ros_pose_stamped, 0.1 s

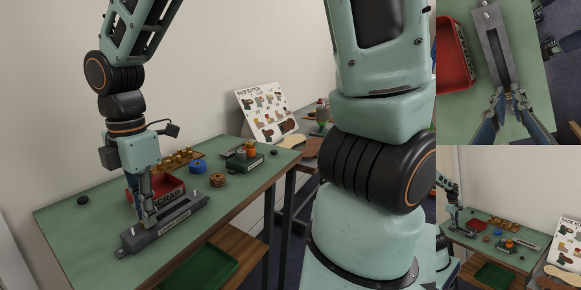R 403 73 52, 0 -1 -100, -97 26 0, 12. Base. Camera 92 330 343, 44 -82 -36, -89 -45 -5
pose: {position: {x: 0.4031, y: 0.0733, z: 0.0520}, orientation: {x: 0.610, y: -0.792, z: 0.004, w: 0.002}}
gripper: {position: 0.0122}
base: {forward: 0.0000, left: 0.0000, turn_left: 0.000}

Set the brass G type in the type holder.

pose: {position: {x: 0.4033, y: 0.0741, z: 0.0523}, orientation: {x: 0.610, y: -0.792, z: 0.001, w: -0.001}}
gripper: {position: 0.0224}
base: {forward: -0.0001, left: 0.0002, turn_left: 0.000}
